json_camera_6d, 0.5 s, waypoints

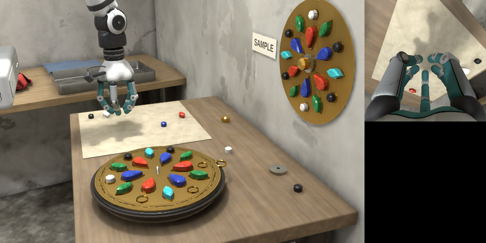R -187 -40 1131, 4 93 37, 4 -37 93, 28, tips 0 -22 147, 21 -7 147, 13 18 147, -13 18 147, -21 -7 147. Base. Camera 470, -3 -92 -38
{"arm": {"position": [-0.187, -0.040, 1.131], "rotation": [-0.998, 0.018, 0.054, 0.043, -0.367, 0.929], "gripper": 0.028, "thumb": [0.000, -0.022, 0.147], "index": [0.021, -0.007, 0.147], "middle": [0.013, 0.018, 0.147], "ring": [-0.013, 0.018, 0.147], "little": [-0.021, -0.007, 0.147]}, "base": [0.000, 0.000, 0.000]}

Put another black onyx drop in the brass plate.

{"arm": {"position": [-0.300, -0.052, 1.266], "rotation": [-0.996, -0.005, 0.093, 0.088, -0.380, 0.921], "gripper": 0.029, "thumb": [0.000, -0.021, 0.147], "index": [0.021, -0.007, 0.147], "middle": [0.013, 0.019, 0.147], "ring": [-0.013, 0.018, 0.147], "little": [-0.021, -0.007, 0.147]}, "base": [0.000, 0.000, 0.000]}
